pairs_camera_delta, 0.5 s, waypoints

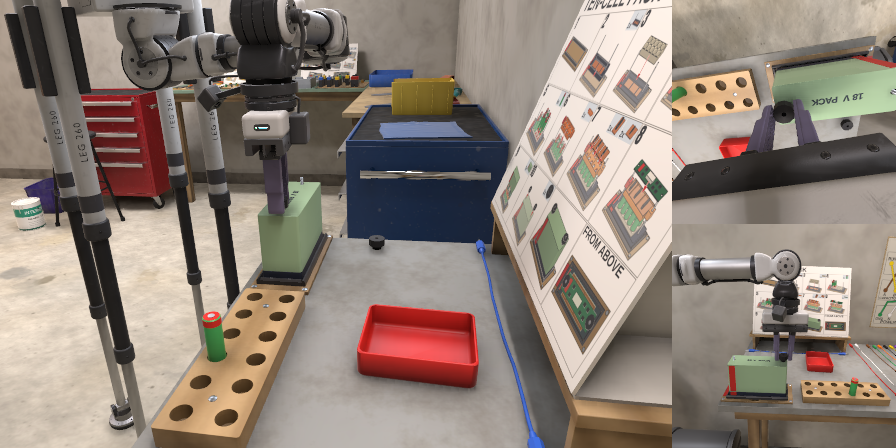R -76 -32 629, 3 93 37, 8 -37 92, 24. Camera 327, -3 -93 -37

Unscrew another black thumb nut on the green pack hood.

position x=-1 y=+0 z=+0 rotation rx=-2.3 ry=-59.0 rz=-23.8 grip=-3
